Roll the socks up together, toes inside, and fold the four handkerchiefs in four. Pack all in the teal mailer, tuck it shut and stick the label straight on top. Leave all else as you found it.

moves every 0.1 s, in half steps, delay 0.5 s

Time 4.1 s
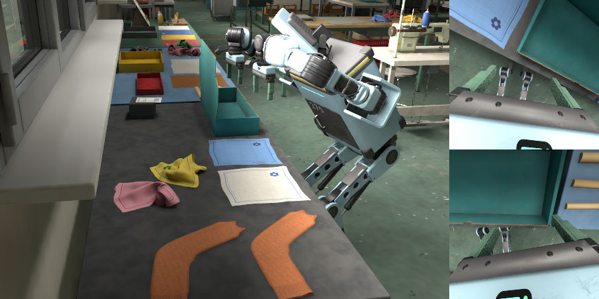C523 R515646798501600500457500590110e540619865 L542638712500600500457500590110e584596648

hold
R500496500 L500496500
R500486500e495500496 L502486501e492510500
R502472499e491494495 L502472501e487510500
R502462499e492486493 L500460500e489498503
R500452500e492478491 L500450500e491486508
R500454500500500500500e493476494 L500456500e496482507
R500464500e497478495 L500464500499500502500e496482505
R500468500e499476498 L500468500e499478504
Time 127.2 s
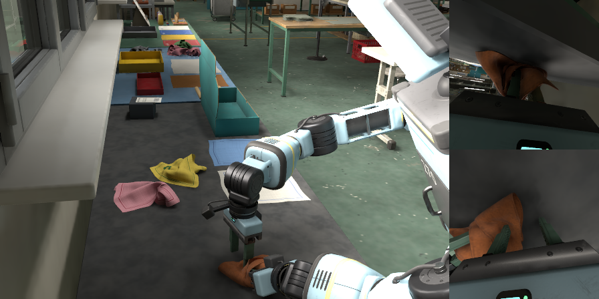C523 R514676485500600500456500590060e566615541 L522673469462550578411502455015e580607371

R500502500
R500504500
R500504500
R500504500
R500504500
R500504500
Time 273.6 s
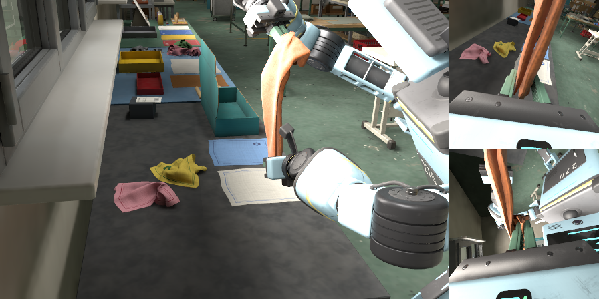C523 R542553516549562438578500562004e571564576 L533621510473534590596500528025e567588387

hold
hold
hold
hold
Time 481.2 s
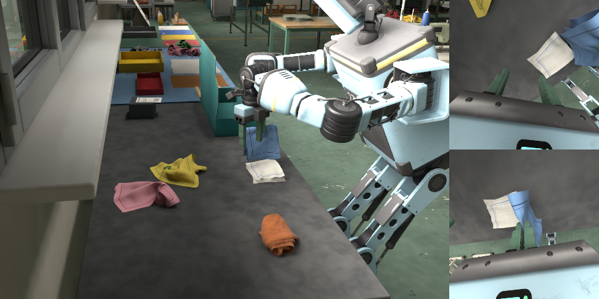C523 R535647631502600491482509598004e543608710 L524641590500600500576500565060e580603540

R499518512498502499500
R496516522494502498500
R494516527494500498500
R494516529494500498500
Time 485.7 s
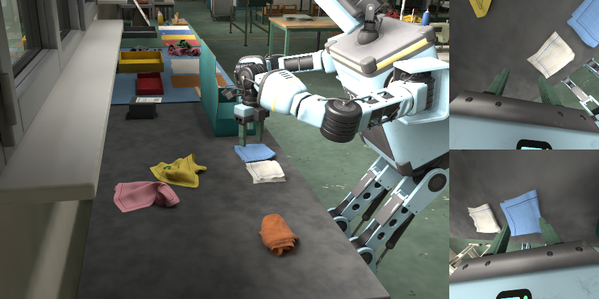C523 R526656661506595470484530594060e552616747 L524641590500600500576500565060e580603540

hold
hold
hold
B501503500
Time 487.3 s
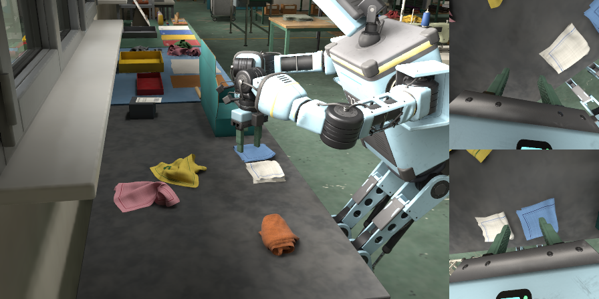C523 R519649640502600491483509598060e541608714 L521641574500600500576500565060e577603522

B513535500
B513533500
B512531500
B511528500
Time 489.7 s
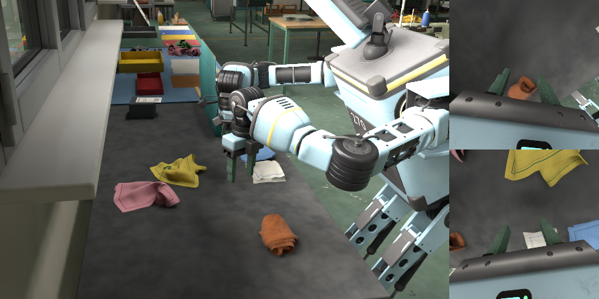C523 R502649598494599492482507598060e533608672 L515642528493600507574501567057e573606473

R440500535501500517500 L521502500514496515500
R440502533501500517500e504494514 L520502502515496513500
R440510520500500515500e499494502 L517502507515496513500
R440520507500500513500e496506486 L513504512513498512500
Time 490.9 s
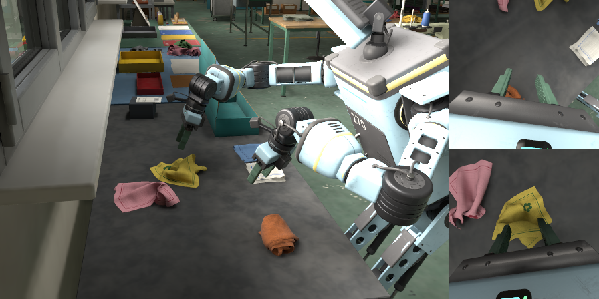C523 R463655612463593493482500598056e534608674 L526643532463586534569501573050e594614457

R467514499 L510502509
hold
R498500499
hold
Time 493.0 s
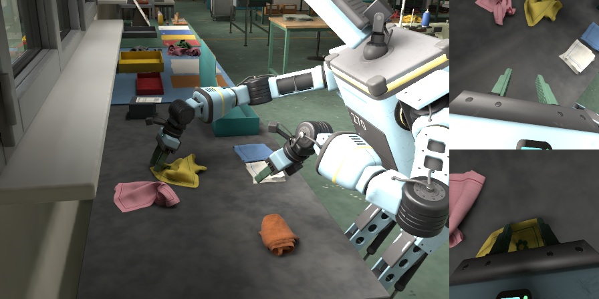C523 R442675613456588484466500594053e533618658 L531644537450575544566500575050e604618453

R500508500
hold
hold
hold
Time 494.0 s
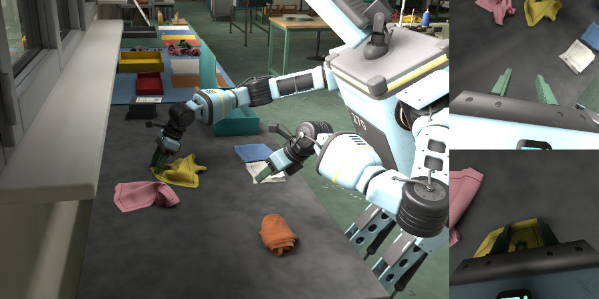C523 R442677613456588483465500594053e533619658 L531644537450575544566500575050e604618453

R499508502501500498500
hold
R499508502500500500496
hold
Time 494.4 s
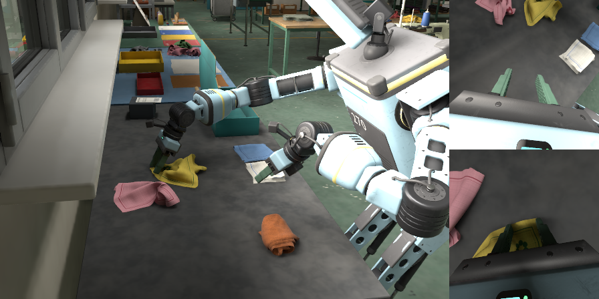C523 R442677613455588483465500594042e533619658 L531644537450575544566500575050e604618453

R501508502502500499495
hold
R501508502501500498494
hold
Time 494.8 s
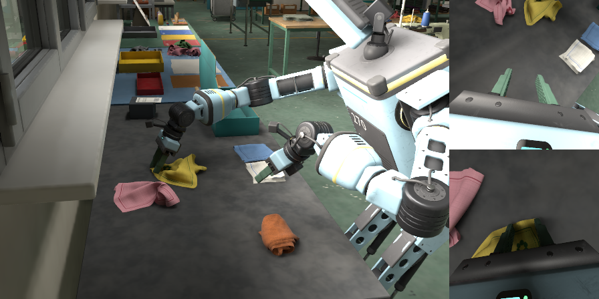C523 R442677613455588483465500594038e533619658 L531644537450575544566500575050e604618453

hold
hold
R499510502502500501496
hold
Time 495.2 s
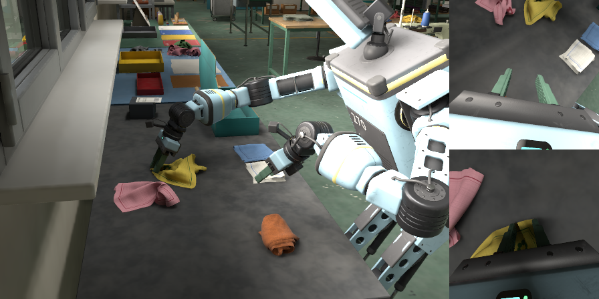C523 R442677612456588483465500594028e533619657 L531644537450575544566500575050e604618453

R501508502501502498494
hold
hold
hold
R499510502501500498495
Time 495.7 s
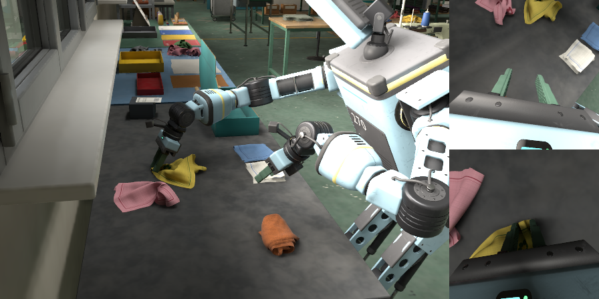C523 R442677612455588483465500594024e533619658 L531644537450575544566500575050e604618453

hold
R501508502502500501495
hold
R501508502501500498496
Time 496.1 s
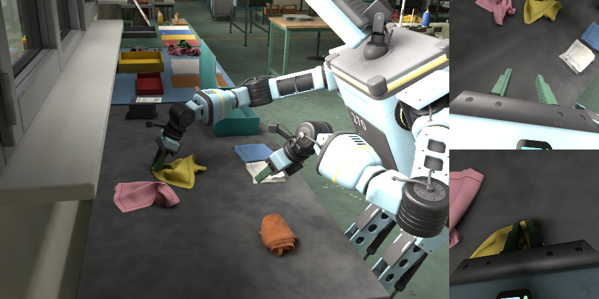C523 R442677612455588483466500594018e533619658 L531644537450575544566500575050e604618453

hold
R499510502501500498495
R501508502501500498495
R501508502
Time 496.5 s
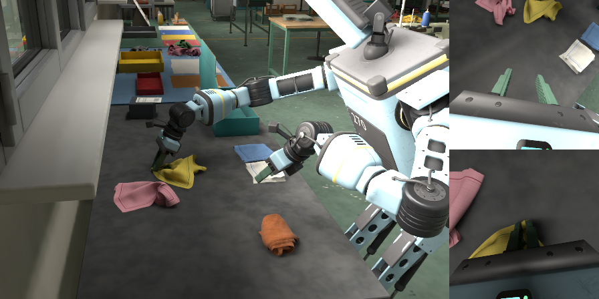C523 R442677612455588484465500594011e533619658 L531644537450575544566500575050e604618453

hold
hold
hold
hold
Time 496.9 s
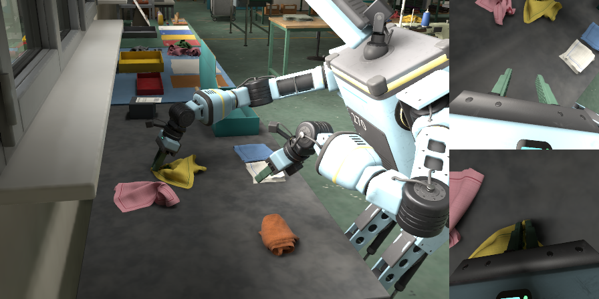C523 R442677613456588483465500594008e533619658 L531644537450575544566500575050e604618453

hold
R504480501
R508460502
R508444502
R510446501
R511442499
R510442501502500501500
R518440497499498502500
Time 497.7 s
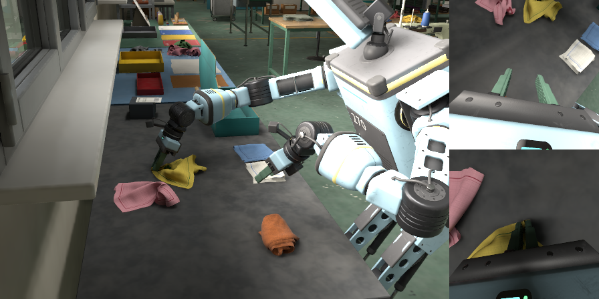C523 R442676613456588484465500594008e533619658 L531644537450575544566500575050e604618453

R524438490499496504500e501474532
R527436487496496505500e501472532
R527436487496496505500
R526436489496496505500
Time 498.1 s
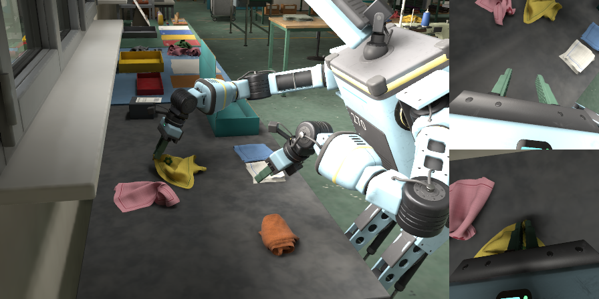C523 R444664613456588484465500594008e533614664 L531644537450575544566500575050e604618453

R526438489498494506500
R526436489498494506500
R527436487496496505500
R528436489496496505500
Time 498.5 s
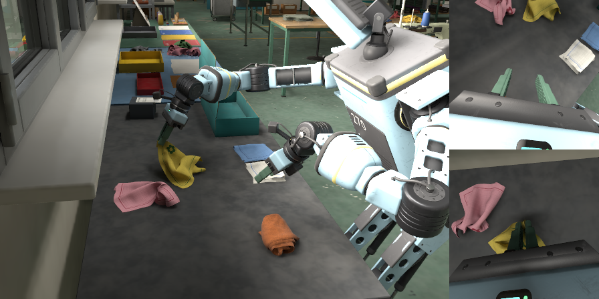C523 R450648611453586482463500593008e533608672 L531644537450575544566500575050e604618453

R529438488496496505500
R530442482499496504500e502474507
R533448474499496502500e500474500
R536450469499496502500e499478496
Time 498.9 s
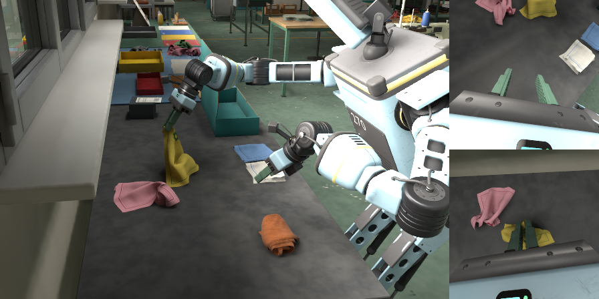C523 R455636609450584479460499591007e534605675 L531644537450575544566500575050e604618453

R536452469497496503500e497476495
R536448471497496503500e498476493
R535452473499496502500e498480491
R536448471497496503500e498476491
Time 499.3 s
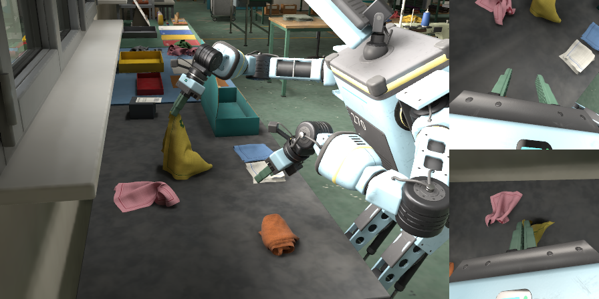C523 R462621605448582475457499590003e534598677 L531644537450575544566500575050e604618453

R536454471497496503500
R536450471499496504500
R536450471499496502500
R536450471498496501500
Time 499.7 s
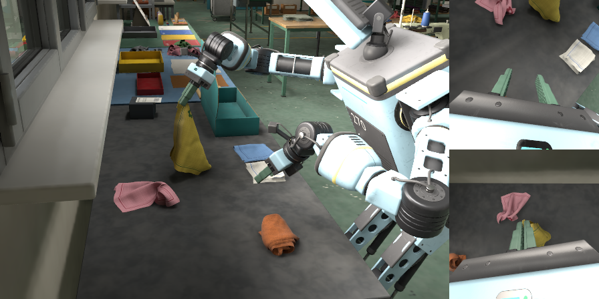C523 R469612599447580473455500589003e534595676 L531645537450575544566500575050e604619453

R535454473497496503500
R522472483
hold
hold
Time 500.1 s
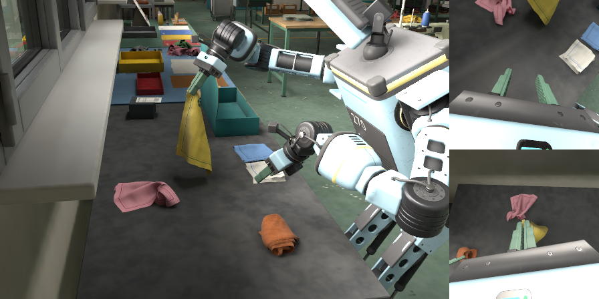C523 R478600592445578470452499587003e533588673 L531644537450575544566500575050e604619453

hold
hold
hold
R500500500
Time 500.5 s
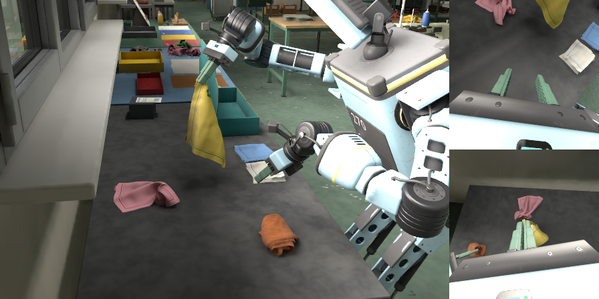C523 R484592588445577468450500587003e533585671 L531644537450575544566500575050e604619453

hold
hold
hold
hold
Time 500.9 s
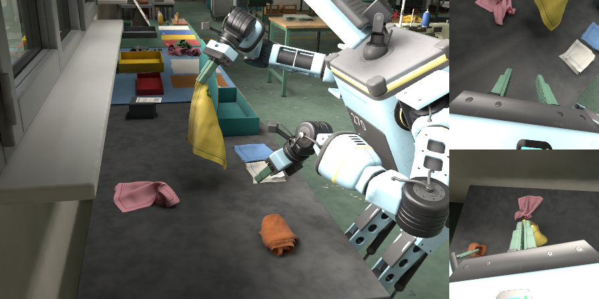C523 R484592588445577468450500587003e533585671 L531644537450575544566500575050e604619453

hold
hold
hold
hold
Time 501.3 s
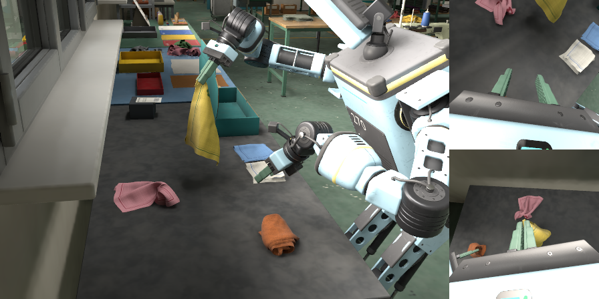C523 R484592588445577468450500587003e533585671 L531644537450575544566500575050e604619453

hold
hold
hold
hold
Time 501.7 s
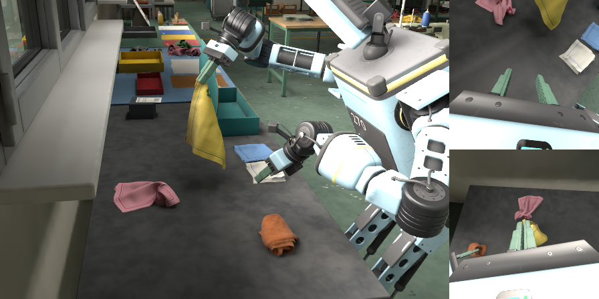C523 R484592588445577468450500587003e533585671 L531644537450575544566500575050e604619453

hold
hold
hold
hold
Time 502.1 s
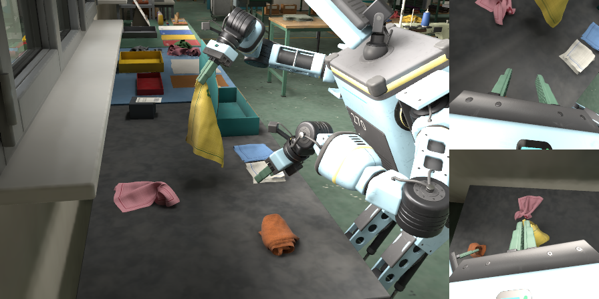C523 R484592588445577468450500587003e533585671 L531644537450575544566500575050e604619453

hold
hold
hold
hold
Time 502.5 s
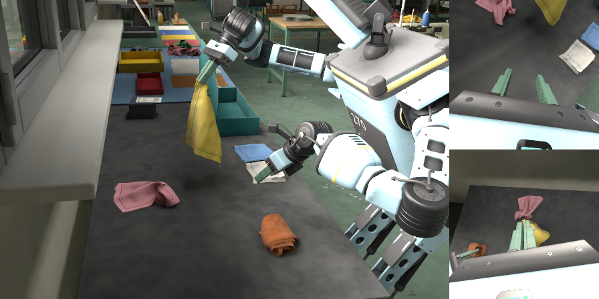C523 R484592588445577468450500587003e533585671 L531644537450575544566500575050e604619453

hold
hold
hold
hold
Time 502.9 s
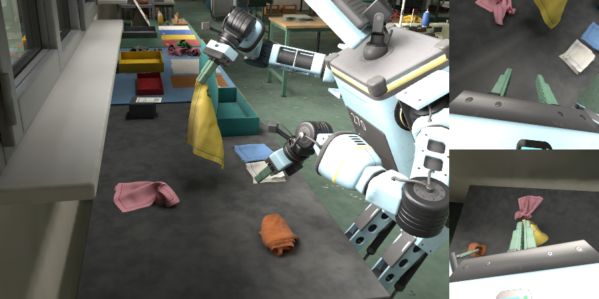C523 R484592588445577468450500587003e533585671 L531644537450575544566500575050e604619453

hold
hold
hold
hold
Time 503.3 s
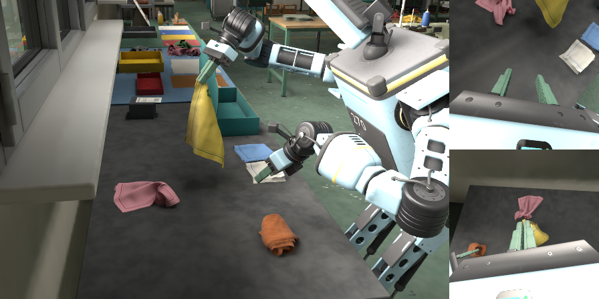C523 R484592588445577468450500587003e533585671 L531644537450575544566500575050e604619453

hold
hold
hold
hold
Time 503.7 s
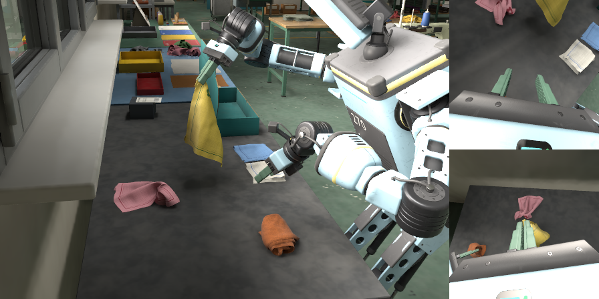C523 R484592588445577468450500587003e533585671 L531644537450575544566500575050e604619453

hold
hold
hold
hold
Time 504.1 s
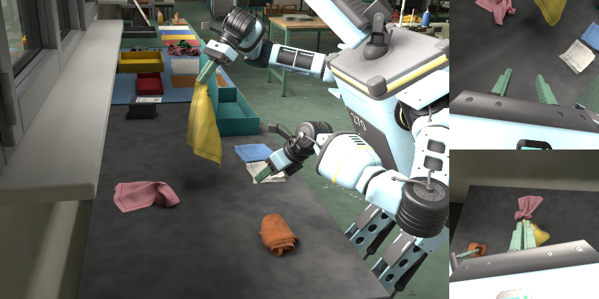C523 R484592588445577468450500587003e533585671 L531644537450575544566500575050e604619453

hold
hold
hold
hold
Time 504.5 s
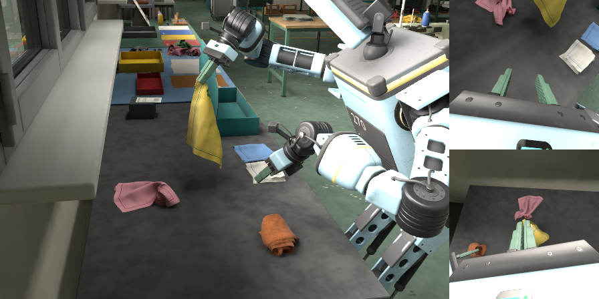C523 R484592588445577468450500587003e533585671 L531644537450575544566500575050e604619453

hold
hold
hold
hold
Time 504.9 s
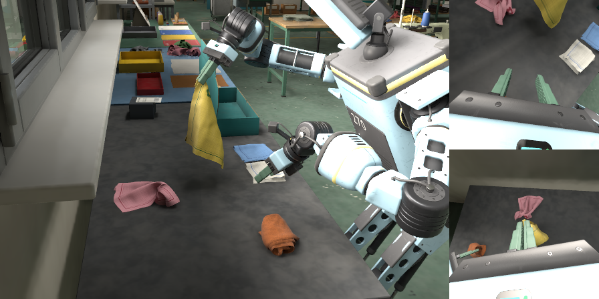C523 R484592588445577468450500587003e533585671 L531644537450575544566500575050e604619453

hold
hold
hold
hold
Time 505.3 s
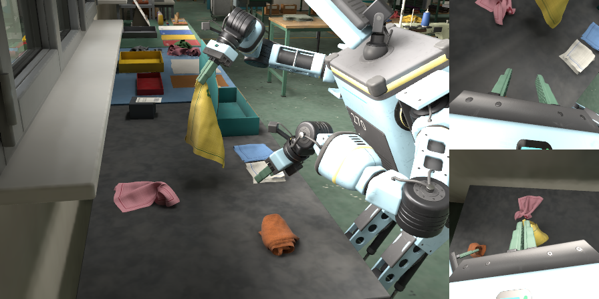C523 R484592588445577468450500587003e533585671 L531644537450575544566500575050e604619453

hold
hold
hold
hold
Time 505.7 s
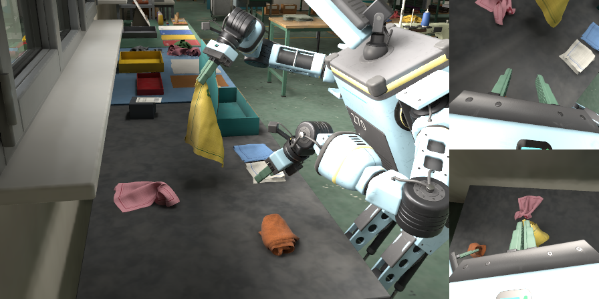C523 R484592588445577468450500587003e533585671 L531644537450575544566500575050e604619453

hold
hold
hold
hold
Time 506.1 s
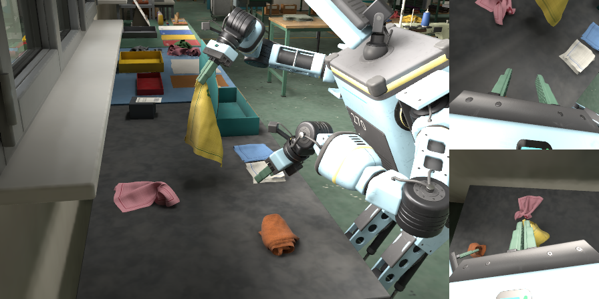C523 R484592588445577468450500587003e533585671 L531644537450575544566500575050e604619453

hold
hold
hold
hold
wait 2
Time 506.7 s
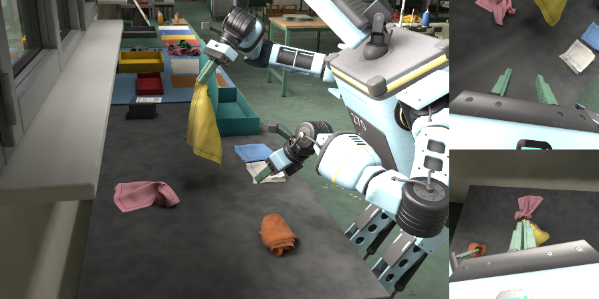C523 R484592588445577468450500587003e533585671 L531644537450575544566500575050e604619453

hold
hold
hold
hold
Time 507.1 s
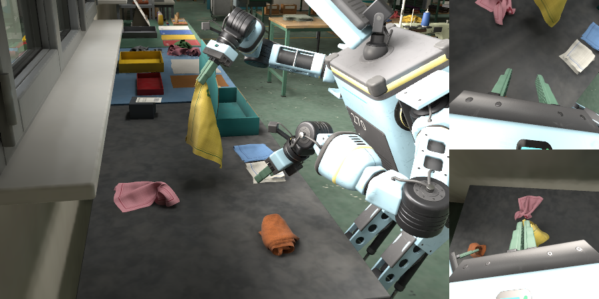C523 R484592588445577468450500587003e533585671 L531644537450575544566500575050e604619453

hold
R504500499502486501500 L492502500503506503503
R509502498502472499500 L486502498507512504505
R511502499502466499500 L482502497509512505500
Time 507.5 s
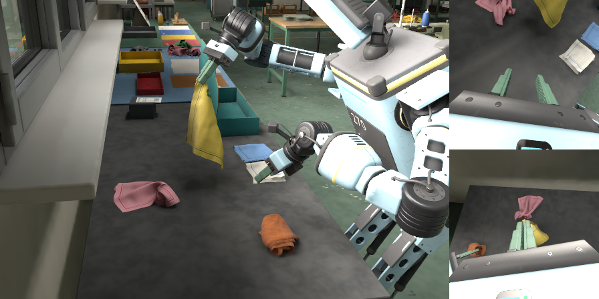C523 R484592588445577468450500587003e533585671 L531644537450575544566500575050e604619453

R511502499502466499500 L482502497508512507500
R511502499501466498500 L484502497508512507500
R511504497501466498500 L483502495507512506504
R511502497502466499500e502502507 L482502497507512504500
R511502499502468499500 L482502497509512505500
